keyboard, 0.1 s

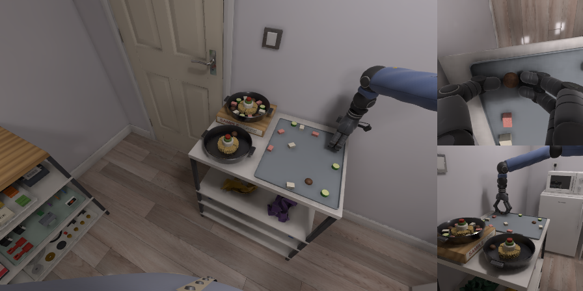R 587 729 663, 1 100 0, -62 1 -78, 34, tips 0 -29 159, 15 28 160, -15 27 160. Camera 741, 0 75 67, 100 1 0

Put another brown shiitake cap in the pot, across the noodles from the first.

> x8 thumb 0 7 0 index 0 -5 0 middle 0 -5 0
